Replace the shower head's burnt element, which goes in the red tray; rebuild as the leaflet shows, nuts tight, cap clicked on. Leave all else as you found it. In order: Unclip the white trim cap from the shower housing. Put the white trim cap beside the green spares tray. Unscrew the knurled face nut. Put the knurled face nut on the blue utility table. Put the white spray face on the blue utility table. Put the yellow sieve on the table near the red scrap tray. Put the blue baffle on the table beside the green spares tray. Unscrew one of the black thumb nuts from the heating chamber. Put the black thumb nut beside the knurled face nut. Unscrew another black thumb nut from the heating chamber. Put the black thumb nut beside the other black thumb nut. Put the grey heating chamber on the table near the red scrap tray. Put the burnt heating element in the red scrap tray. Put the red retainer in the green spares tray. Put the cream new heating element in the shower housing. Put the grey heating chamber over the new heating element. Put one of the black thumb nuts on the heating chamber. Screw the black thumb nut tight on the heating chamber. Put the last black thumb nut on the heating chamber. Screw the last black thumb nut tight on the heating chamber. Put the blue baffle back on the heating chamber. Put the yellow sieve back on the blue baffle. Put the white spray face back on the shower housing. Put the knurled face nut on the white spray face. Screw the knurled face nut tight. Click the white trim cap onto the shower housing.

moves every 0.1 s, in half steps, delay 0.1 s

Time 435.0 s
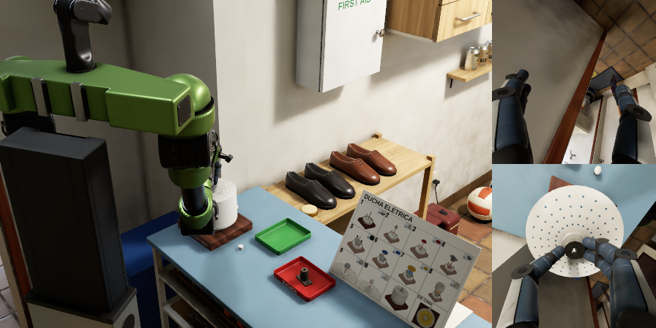C530 R469769690501600500466500406025t500478646i512520647m488521647e465741591 L289758729479588543463533413126t500575645i512426647m488426647e338727643

R502498496501576502500t500510496i500493497m500491497
R502498496501612502500m500491497
R501498497500636500500m500491497
R501496497500648500500t500511496i500493498m500489496
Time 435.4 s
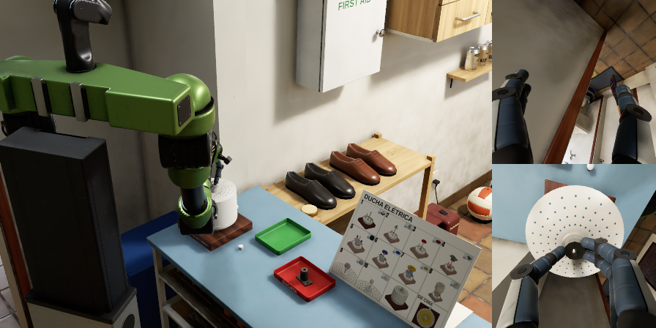C530 R469770690499600500442500418023t500479645i512518646m488520647e463740592 L289758729479588543463533413126t500575645i512426647m488426647e338727643

R501496497501652497500t500513496i500492498m500488496
R502496496501644497500t500510496i500494498m500491497
R503496498501596497500t500503499i500498499m500497499
R503496498499534498500t500499500i500501500m500501500
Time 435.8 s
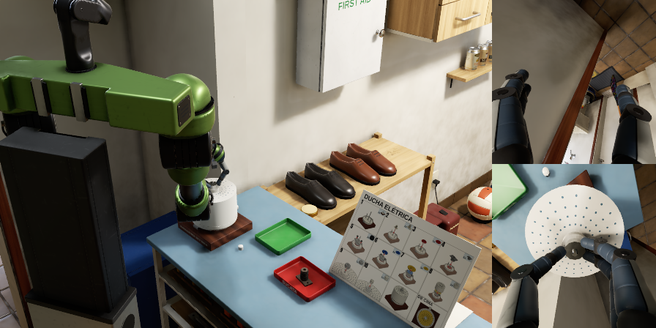C530 R469770689499600501401499484022t500480645i512518646m488520646e460734602 L289758729479588543463533413126t500575645i512426647m488426647e338727643

R502496499500462500500t500497500i500502500m500502500
R502498499500406500500t500496500i500503500m500503500
R502498499500370500500t500496500i500504500m500504500
R501498497501354497500m500503500
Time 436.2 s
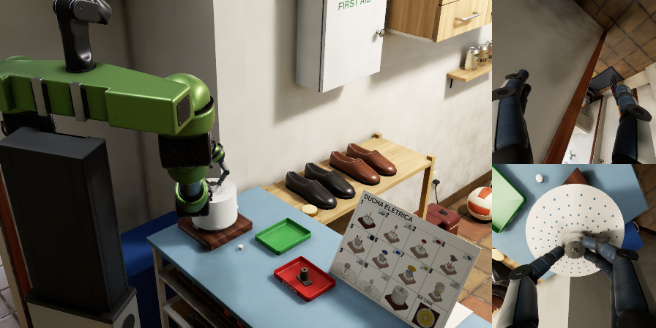C530 R469769690499600500401500484028t500477645i512521646m488522647e460734602 L289758729479588543463533413126t500575645i512426647m488426647e338727643

R501498497502350499500t500499500
R501498497503356498500t500503501i500497501m500495500
R502498499504386500500
R503496501504424500500t500504500i500496500m500495500
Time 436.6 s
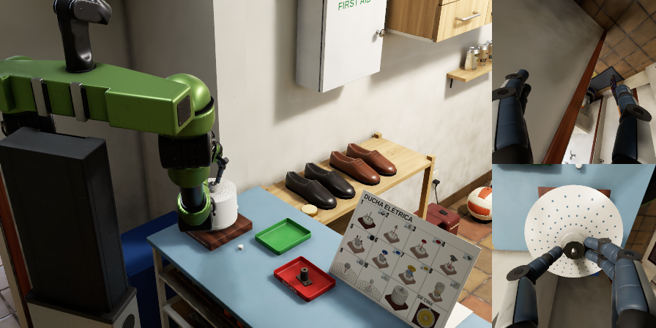C530 R468770690500600499442499418032t500475645i512523646m488524647e463740593 L289758729479588543463533413126t500575645i512426647m488426647e338727643

R503496501503478501500t500501500i500499500m500499500
R503498498501526502500t500505499i500495499m500497499
R502500496501576502500t500510497i500491497m500492497
R502500496500612500500t500515494i500487495m500488495
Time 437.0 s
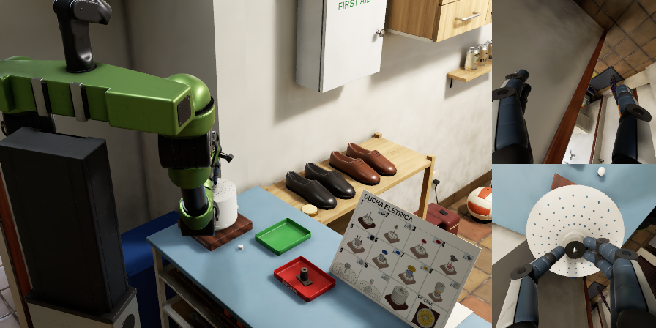C530 R469769690500600500465500406026t500478645i512522647m488521647e465741591 L289758729479588543463533413126t500575645i512426647m488426647e338727643

R502498496500636500500i500487496m500488496
R502498496500648500500t500515494i500487496m500488496
R502496496502652499500
R502496496501644497500t500511496i500491497m500491497
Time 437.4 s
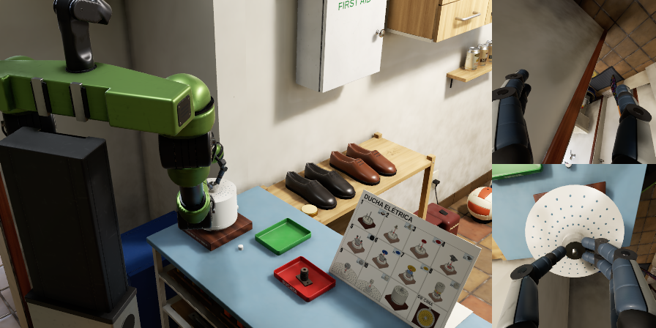C530 R469770690499600500416499446022t500480644i512519646m488519646e462737597 L289758729479588543463533413126t500575645i512426647m488426647e338727643

Rt500504499i500497499m500497499
R501496497499536498500t500499500i500501500m500501500
R502498499499462498500t500498500i500502500m500502500
R502498499500406500500t500497500i500503500m500503500
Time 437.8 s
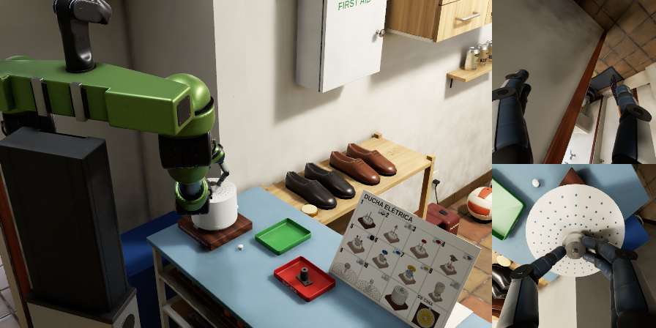C530 R469770689500600501400500502024t500479645i512521647m488520646e460732605 L289758729479588543463533413126t500575645i512426647m488426647e338727643

R501498497500370500500t500497500i500503500m500503500
R502498496502354499500m500503500
R501498497502350499500i500502500
R502498499503354498500t500503501i500495500m500497501
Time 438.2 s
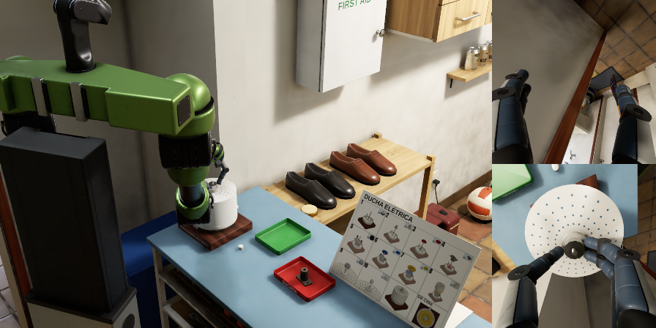C530 R468770690499600499415499448030t500476645i512524647m488523646e462737597 L289758729479588543463533413126t500575645i512426647m488426647e338727643

R502498499503384498500
R503496501504424500500t500504501
R502496499503480501500t500501500i500499500m500499500
R501498497503528501500t500506497i500496498m500495498
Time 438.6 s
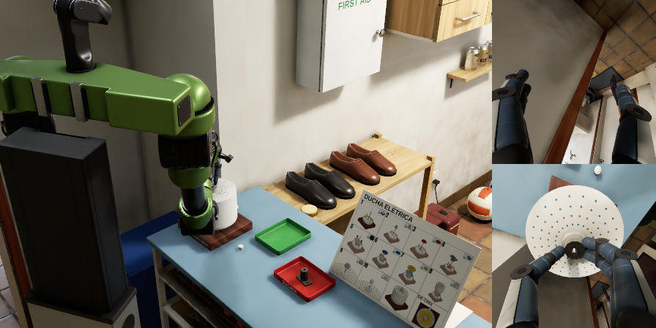C530 R469769690500600500466500406026t500478646i512520647m488521647e465741591 L289758729479588543463533413126t500575645i512426647m488426647e338727643

R502500496501576502500t500512495i500491496m500490496
R502500496500612500500t500515494i500488496m500487495
R502498496500636500500i500490497
R502496496500648500500t500514495i500490497m500487496
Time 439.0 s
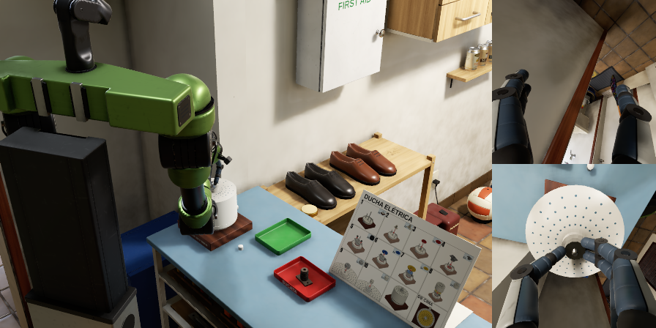C530 R469770690499600500442500418022t500480644i512518645m488520646e463740592 L289758729479588543463533413126t500575645i512426647m488426647e338727643

R501496497502652499500
R502496496501646497500
R502496496501608497500
R503496498499564498500
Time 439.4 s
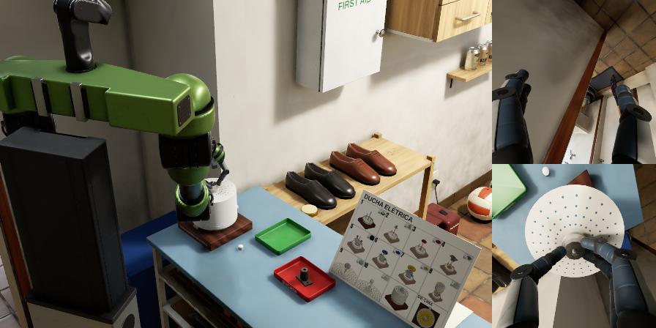C530 R469770689499600501401499483022t500480644i512518646m488520646e461734602 L289758729479588543463533413126t500575645i512426647m488426647e338727643

R502496499499528498500
hold
hold
hold
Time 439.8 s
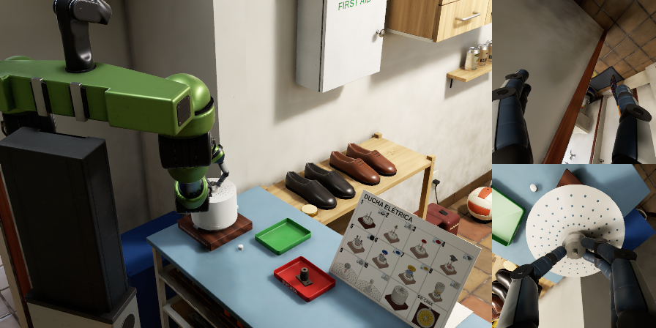C530 R469770689500600500401500511022t500480644i512518646m488520646e460731606 L289758729479588543463533413126t500575645i512426647m488426647e338727643

R502496499500488500500t500510497i500493498m500490497
R502496499500472500500t500504499i500497499m500497499
R502496499500434500500t500499500i500501500m500501500
R502498499500396500500t500498500i500502500m500502500
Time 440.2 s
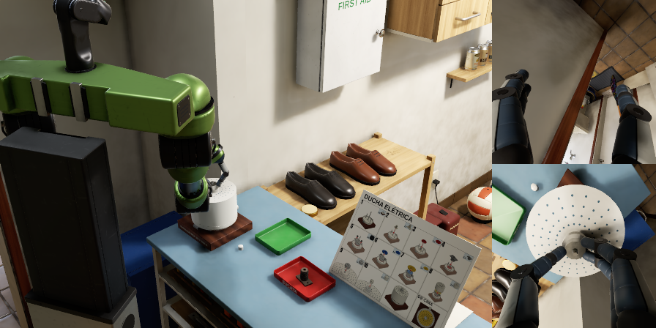C530 R469770689500600500400500506023t500480645i512519646m488520646e460731606 L289758729479588543463533413126t500575645i512426647m488426647e338727643

R502498499500368500500t500497500i500503500m500503500
R501498497502354499500t500497500i500503500m500504500
R501498497502350499500m500503500
R502498499504354500500t500503500i500497500m500495500
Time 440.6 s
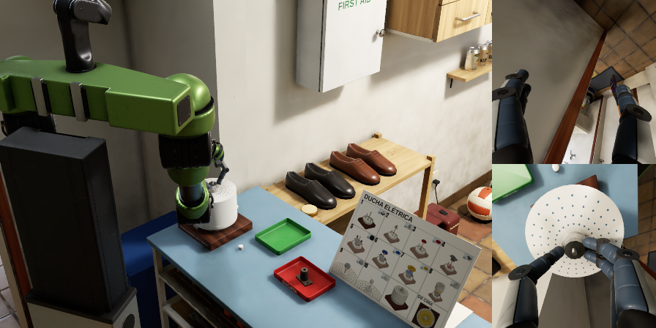C530 R469770690500600499415499448029t500476645i512522646m488523647e461737598 L289758729479588543463533413126t500575645i512426647m488426647e338727643

R502498499504384500500m500495500
R502498499504424500500m500495500
R502496499503478501500t500501500i500501500m500500499
R503498498501526502500t500505498i500495498m500496498
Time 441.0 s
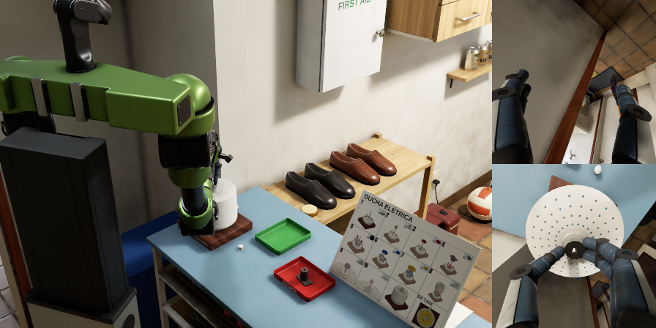C530 R468770690500600500466500406026t500478645i512521647m488520647e465741591 L289758729479588543463533413126t500575645i512426647m488426647e338727643

R502498496501576502500t500511496i500489497m500492497
R502500496500614500500t500513495i500487496m500489497
R502498496500638500500t500509497i500491497m500492498
R502498496500648500500t500510497
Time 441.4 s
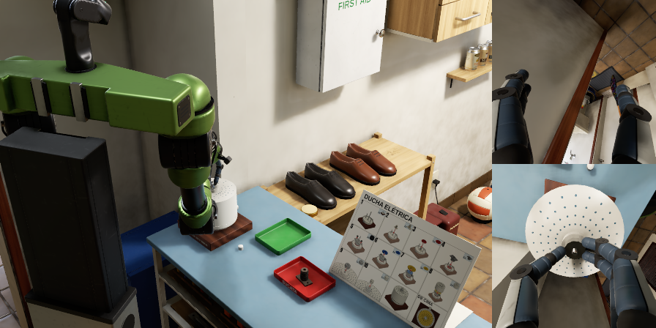C530 R468770690499600500442500418023t500479644i512519646m488518646e463740593 L289758729479588543463533413126t500575645i512426647m488426647e338727643

R502498496502652499500t500511496i500490497m500492498
R502498496501642497500t500509497i500492498m500494498
R502496496t500503499i500497499m500498499
R502496496499534498500t500499500i500501500m500501500
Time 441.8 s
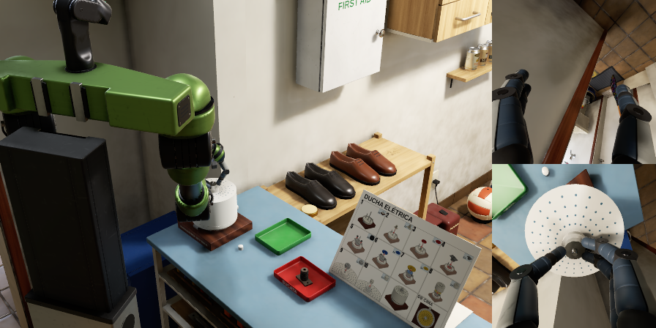C530 R469770690499600501401499484022t500480644i512520646m488518646e460734602 L289758729479588543463533413126t500575645i512426647m488426647e338727643

R502498499499460498500t500497500i500502500m500502500
R502498499500406500500t500497500i500503500m500503500
R501498497500370500500t500497500
R502498496500356500500t500499500
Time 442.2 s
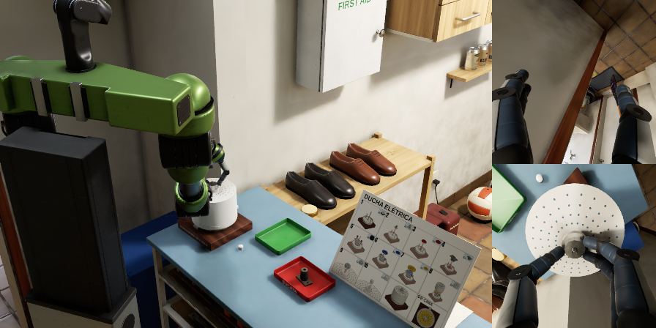C530 R469770690500600500401500483027t500477644i512522646m488520646e460734602 L289758729479588543463533413126t500575645i512426647m488426647e338727643

R502498496502350499500t500499500i500502500m500503500
R502498499503354498500t500502501i500497500m500497500
R503498501504384500500i500496500
R503496501504424500500t500503501m500496501
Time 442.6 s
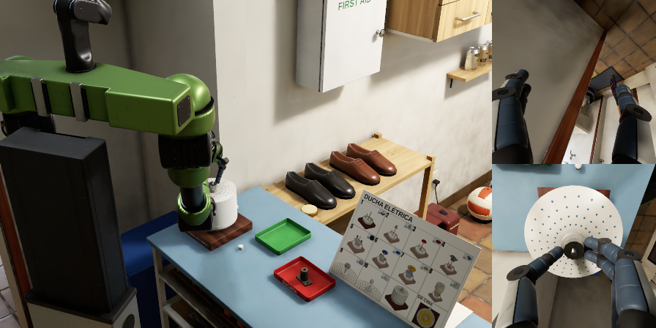C530 R468770689500600499442499419031t500476644i512524646m488523646e463740593 L289758729479588543463533413126t500575645i512426647m488426647e338727643

R503496501504478500500t500504500i500496500m500497500
R502498496503526501500t500502499i500499499m500498499
R502500496501576502500t500508497i500494498m500493498
R502500496500614500500t500513495i500490497m500489496
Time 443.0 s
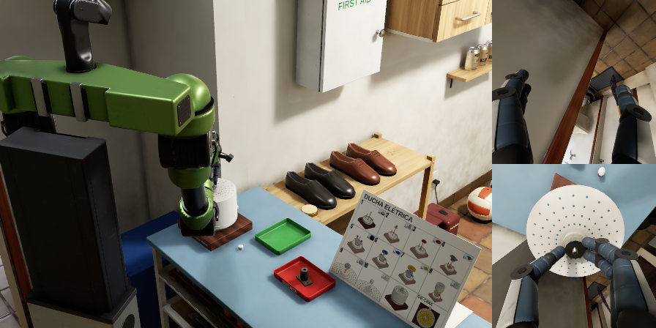C530 R469769690500600500465501406025t500478645i512520646m488521647e465741591 L289758729479588543463533413126t500575645i512426647m488426647e338727643

R501498497500638500500t500514495i500490497m500488496
R501498497500648500500t500514495m500487496
R501498497502652499500i500491497
R502496496501644497500t500510496i500493498m500491497
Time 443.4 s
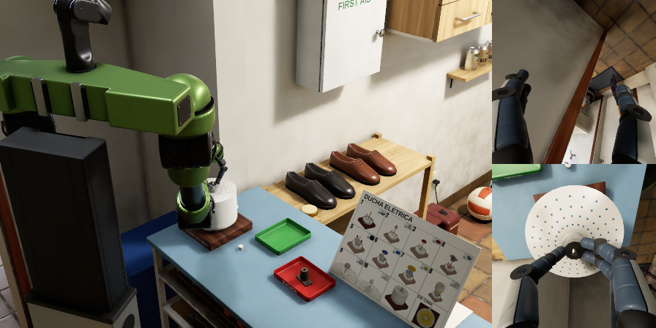C530 R469770689499600500416499446022t500480644i512518645m488520646e462737597 L289758729479588543463533413126t500575645i512426647m488426647e338727643

R503496498501596497500t500503499i500498499m500497499
R502496499499534498500t500499500i500501500m500501500
R502498499499462498500t500498500i500502500m500502500
R502498499500406500500t500497500i500503500m500503500
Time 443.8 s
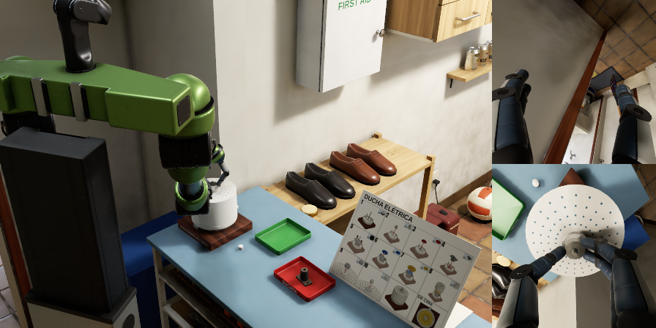C530 R469770689500600501400500502024t500479644i512519646m488521646e460732605 L289758729479588543463533413126t500575645i512426647m488426647e338727643

R502498499500370500500t500497500m500503500
R501498497500354500500i500502500
R501498497502350499500i500501500
R502498499503356498500t500502501i500498501m500496500
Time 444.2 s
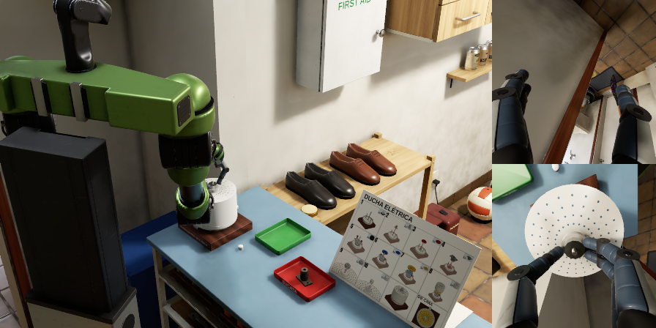C530 R468770690499600499415499448030t500476644i512522646m488524646e462737597 L289758729479588543463533413126t500575645i512426647m488426647e338727643

R502498499504386500500i500497501
R503496501504424500500t500503501
R503496498504478500500t500499500i500501500m500499500
R503498498503526501500t500505498i500495498m500497499
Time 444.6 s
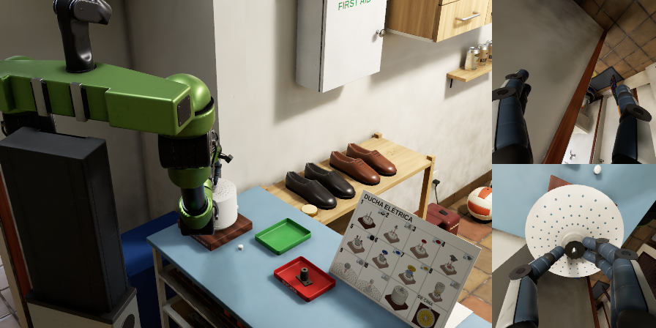C530 R468770690500600500465500406027t500477645i512521647m488521646e465741591 L289758729479588543463533413126t500575645i512426647m488426647e338727643

R502500496500576500500t500509497i500491497m500493498
R502500496500612500500t500512496i500489497m500491497
R502498496500636500500i500491497
R502498496500648500500t500512496i500490497m500491497
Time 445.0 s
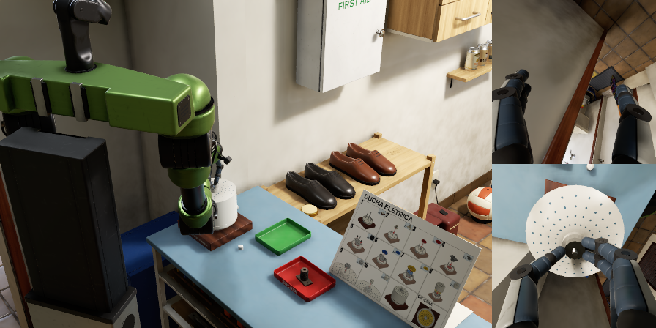C530 R469770690500600500442500418023t500479645i512519646m488519646e463740593 L289758729479588543463533413126t500575645i512426647m488426647e338727643

R502498496500652500500t500513495m500490497
R502496496502646499500t500514495i500488497m500489497
R502496496501608497500i500488496
hold
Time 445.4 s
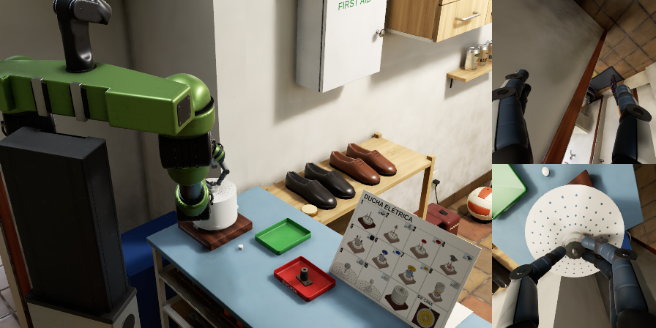C530 R469770689499600501401499484022t500480644i512519646m488519646e461734602 L289758729479588543463533413126t500575645i512426647m488426647e338727643

R501496497499526498500
hold
hold
hold
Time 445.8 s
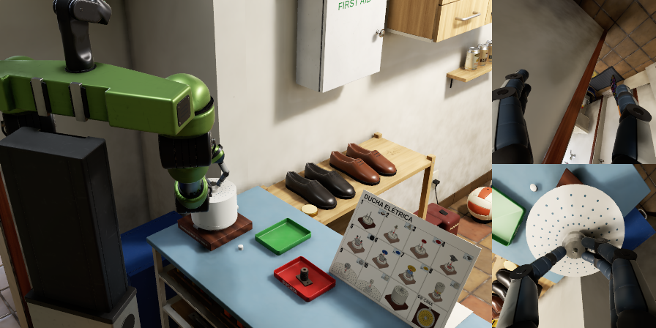C530 R469770689500600501401500511022t500480644i512519646m488519646e460731606 L289758729479588543463533413126t500575645i512426647m488426647e338727643

R502498499500488500500t500510497i500491497m500492497
R502498499500472500500t500503499i500497499m500497499
R502498499500434500500t500499500i500501500m500501500
R502498499500396500500t500498500i500502500m500503500
